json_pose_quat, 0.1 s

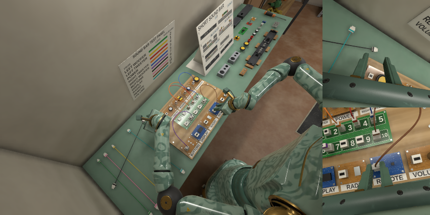R 493 -112 67, 50 9 -86, 17 -99 0, 17. L 698 266 119, 62 7 -78, 38 -90 22, 35. Base. Camera 357 392 869, 40 -28 -87, -66 -75 -6
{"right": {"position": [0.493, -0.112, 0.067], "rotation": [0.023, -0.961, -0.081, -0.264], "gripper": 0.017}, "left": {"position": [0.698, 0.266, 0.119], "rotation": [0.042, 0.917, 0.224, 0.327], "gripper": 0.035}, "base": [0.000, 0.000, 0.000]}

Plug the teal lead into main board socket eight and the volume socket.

{"right": {"position": [0.494, -0.112, 0.067], "gripper": 0.000}, "left": {"position": [0.708, 0.308, 0.096], "rotation": [0.015, 0.909, 0.148, 0.388]}}
